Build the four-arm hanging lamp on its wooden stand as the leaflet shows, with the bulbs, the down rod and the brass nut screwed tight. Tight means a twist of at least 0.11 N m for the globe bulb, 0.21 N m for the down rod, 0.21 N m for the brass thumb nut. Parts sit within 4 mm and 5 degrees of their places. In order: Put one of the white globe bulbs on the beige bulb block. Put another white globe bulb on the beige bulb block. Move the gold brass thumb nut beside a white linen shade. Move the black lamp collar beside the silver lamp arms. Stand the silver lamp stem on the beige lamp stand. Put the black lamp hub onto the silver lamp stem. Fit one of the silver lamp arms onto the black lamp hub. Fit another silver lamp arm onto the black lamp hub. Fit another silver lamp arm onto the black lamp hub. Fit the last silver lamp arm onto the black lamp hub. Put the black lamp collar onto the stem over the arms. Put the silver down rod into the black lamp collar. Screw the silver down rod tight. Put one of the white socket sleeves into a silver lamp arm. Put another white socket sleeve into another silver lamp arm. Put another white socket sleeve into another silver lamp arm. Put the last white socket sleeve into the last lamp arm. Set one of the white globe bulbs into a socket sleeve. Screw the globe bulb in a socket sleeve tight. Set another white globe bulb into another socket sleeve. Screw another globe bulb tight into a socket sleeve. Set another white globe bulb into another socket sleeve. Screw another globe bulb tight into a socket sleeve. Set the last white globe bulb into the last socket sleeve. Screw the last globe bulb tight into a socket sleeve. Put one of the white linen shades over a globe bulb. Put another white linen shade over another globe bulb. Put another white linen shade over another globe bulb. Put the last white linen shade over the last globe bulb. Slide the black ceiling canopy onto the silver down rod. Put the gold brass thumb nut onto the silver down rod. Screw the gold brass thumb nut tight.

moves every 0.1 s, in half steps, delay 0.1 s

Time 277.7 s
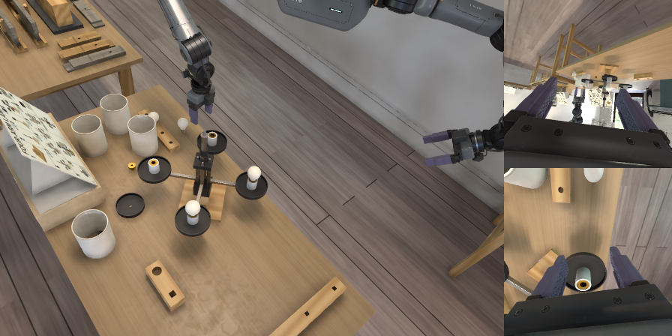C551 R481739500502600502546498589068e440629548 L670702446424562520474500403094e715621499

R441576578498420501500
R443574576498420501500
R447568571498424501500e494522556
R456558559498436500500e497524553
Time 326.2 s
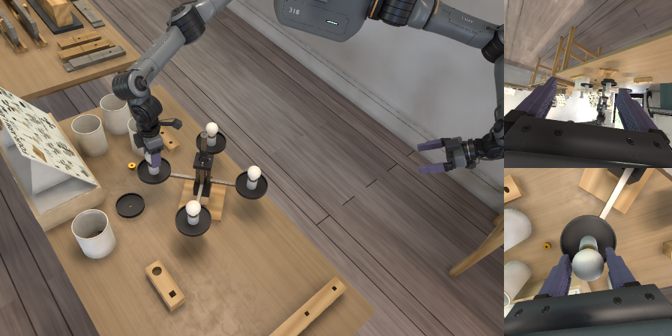C551 R449735441499600500571501430055e470651509 L670712446424562520474500403094e715631499

R498500500502384500500
R500502500502384500500
R500500500502384500500
R500500500500384500500
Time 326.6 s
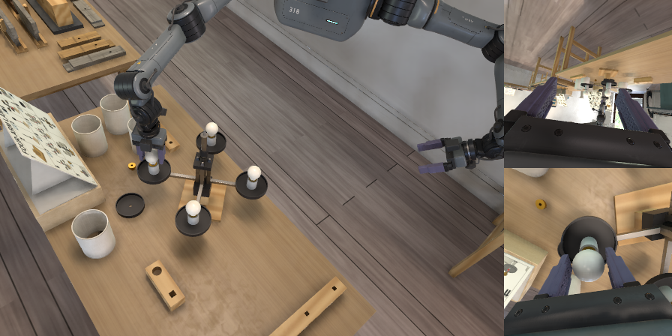C551 R449736441498600500599502511055e470650508 L670712446424562520474500403094e715631499

R500500500500384500500
R500500502502384500500
R500498500502384500500
R500500498502384500500
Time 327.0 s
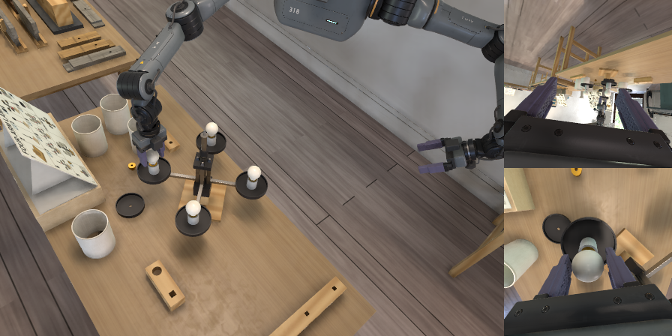C551 R449735441499600500554501584055e469648509 L670712446424562520474500403094e715631499

R500500500502384500500
R500500500502384500500
R498500500502384500500
R500500498502384499500
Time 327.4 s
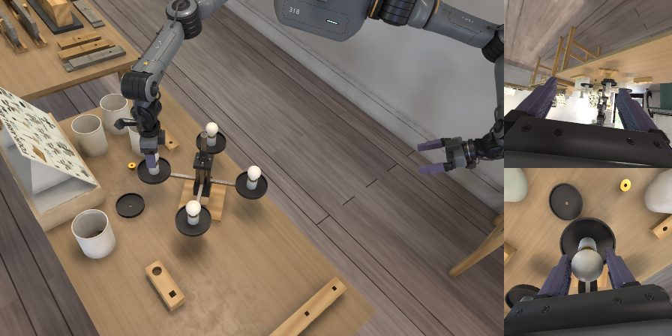C551 R448735441498600500469500595055e469646508 L670712446424562520474500403094e715631499

R502500500502384499500e499482498
R500500500500384500500
R498500501500384500500
R500500500502384500500
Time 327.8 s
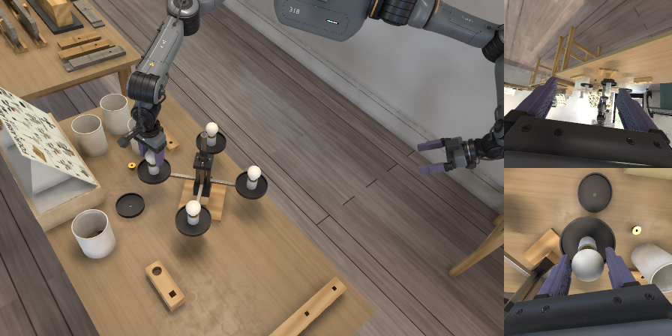C551 R449736441499600500407499536055e468643508 L670712446424562520474500403094e715631499

R500500500502384500500
R500498498502384500500
R498500500502384500500
R500500500500392498460
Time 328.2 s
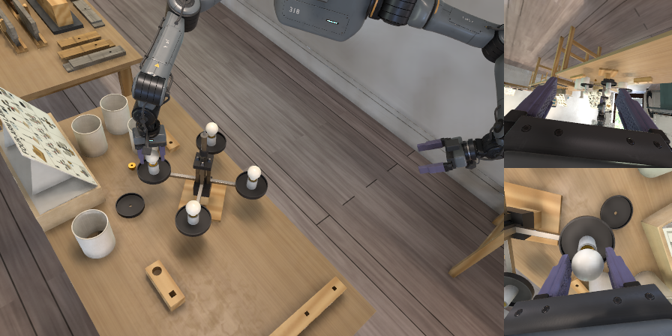C551 R448735441498600500413498450055e468639507 L670712446424562520474500403094e715631499

R502500500500434498460
R500498500500478500460
R500500500
R500500500500500500460
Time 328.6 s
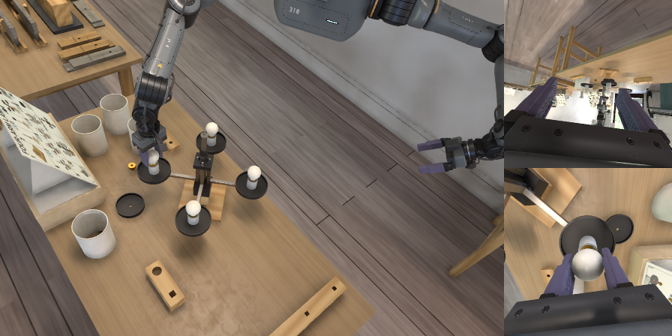C551 R449735441499600500432499427043e467637507 L670712446424562520474500403094e715631499

R500500500500500500490
R500500500500508500490
R500500500500550500490
R500500500500594502500
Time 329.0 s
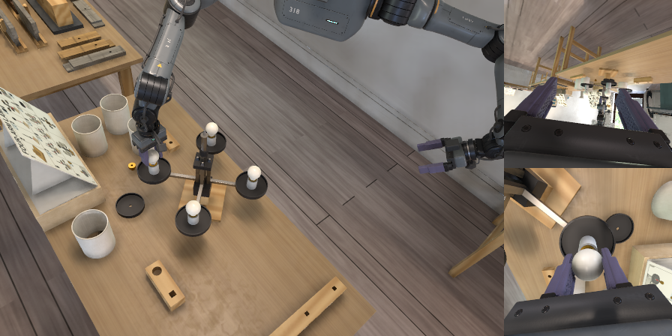C551 R449735441499600500421499438043e468638507 L670712446424562520474500403094e715631499

R500500500498614501500
R500500500498618500500
R498500500498618500500
R499500498498618501500
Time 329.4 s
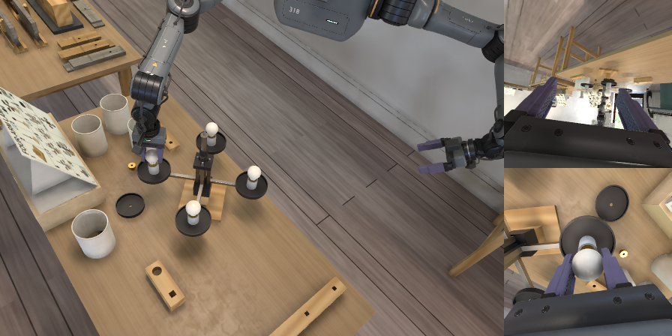C551 R449735441499600500402499522043e468642507 L670712446424562520474500403094e715631499

R498502500498616501500
R500502500498616500500
R500502500498618500500
R500502500498618500500
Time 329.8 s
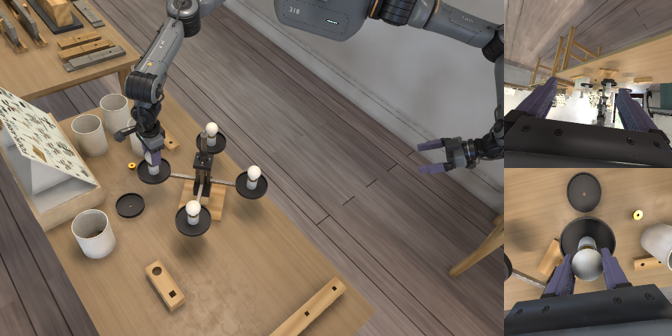C551 R449736441499600500456499590043e469645508 L670712446424562520474500403094e715631499

R500500500498618500500
R499500498498618500500
R499500498498616501500
R499500498498616501500
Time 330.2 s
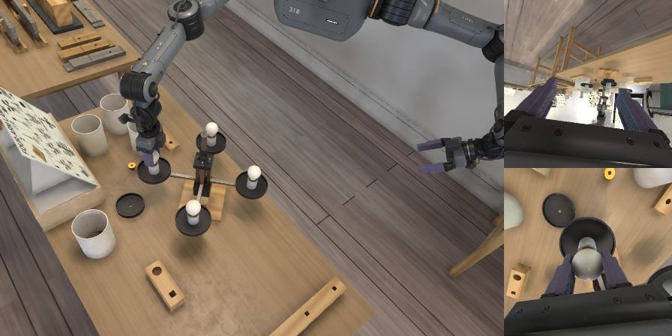C551 R449736441499600501543500590043e471647507 L670712446424562520474500403094e715631499

R499502498496618501500
R499502498496618501500
R497502497497616503500
R497502497499616504500
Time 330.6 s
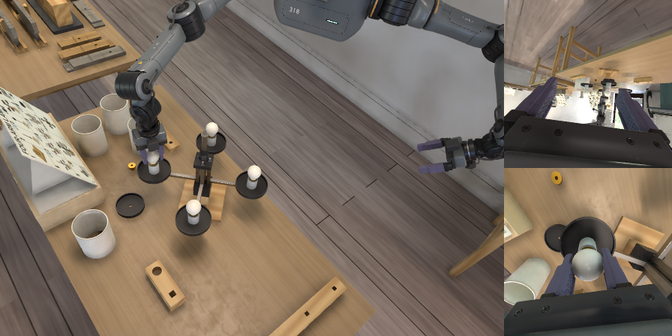C551 R449736441500600500597500523043e471649508 L670712446424562520474500403094e715631499

R497502497499618504500
R499504498499618504500
R498504500499618504500
R500502502500616502500
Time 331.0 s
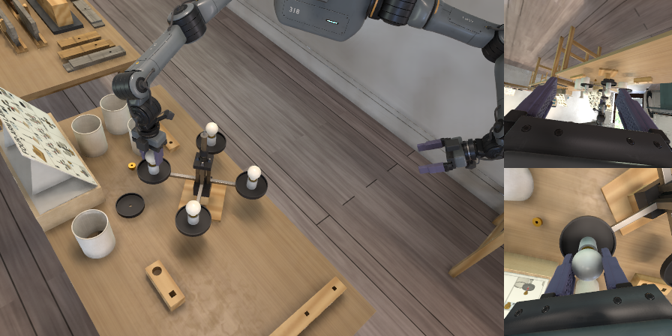C551 R449736441500600499578500438043e471651508 L670712446424562520474500403094e715631499

R500502502500616502500
R500502500500618502500
R500502500500618500500
R500500500498608500512
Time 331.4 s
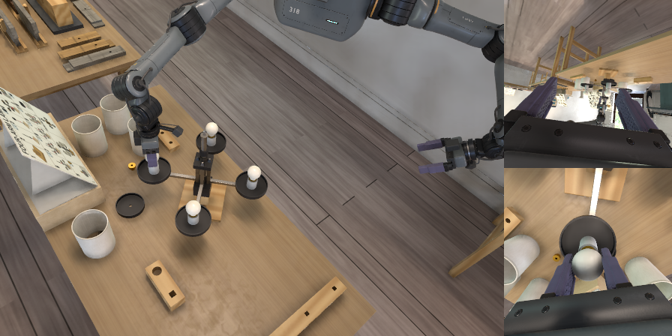C551 R448736441499600500501500400043e471653509 L670712446424562520474500403094e715631499

R500500500498568500500
R500500500500524500500
hold
hold
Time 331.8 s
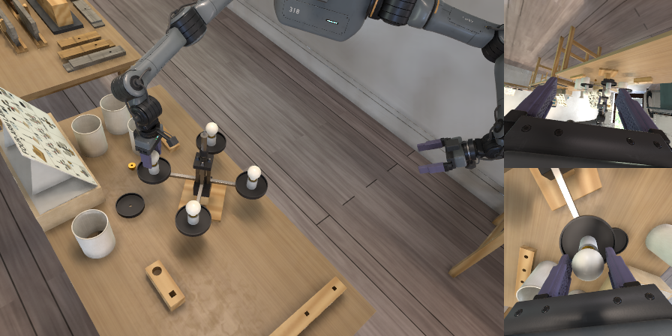C551 R449736441499600500471500404055e471654509 L670712446424562520474500403094e715631499

hold
R500502500500454500500
R500500500500410500500
R500500500502396500500
